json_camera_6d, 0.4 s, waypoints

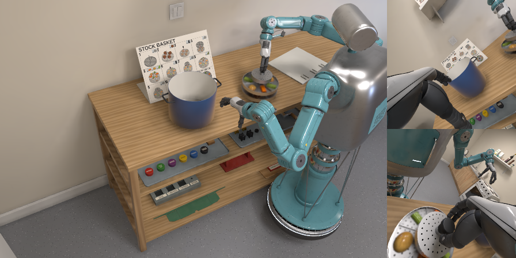R 372 -334 1935, -4 71 70, -22 68 -70, 42, tips 15 18 124, 24 75 125, 6 75 126. L 163 -60 1539, -23 47 85, 54 79 -28, 96, tips 15 12 123, 21 -106 124, 4 -106 125. Base. Camera 2128, 3 -71 -70
{"right": {"position": [0.372, -0.334, 1.935], "rotation": [0.976, 0.177, -0.128, -0.216, 0.681, -0.700], "gripper": 0.042, "thumb": [0.015, 0.018, 0.124], "index": [0.024, 0.075, 0.125], "middle": [0.006, 0.075, 0.126]}, "left": {"position": [0.163, -0.060, 1.539], "rotation": [0.806, -0.398, 0.439, 0.544, 0.790, -0.284], "gripper": 0.096, "thumb": [0.015, 0.012, 0.123], "index": [0.021, -0.106, 0.124], "middle": [0.004, -0.106, 0.125]}, "base": [0.000, 0.000, 0.000]}

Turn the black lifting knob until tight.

{"right": {"position": [0.372, -0.333, 1.934], "rotation": [0.997, -0.029, 0.074, 0.073, 0.702, -0.709], "gripper": 0.043, "thumb": [0.015, 0.018, 0.124], "index": [0.024, 0.075, 0.125], "middle": [0.006, 0.075, 0.125]}, "left": {"position": [0.163, -0.060, 1.539], "rotation": [0.806, -0.398, 0.438, 0.544, 0.790, -0.283], "gripper": 0.096, "thumb": [0.015, 0.012, 0.123], "index": [0.021, -0.106, 0.124], "middle": [0.004, -0.106, 0.125]}, "base": [0.000, 0.000, 0.000]}
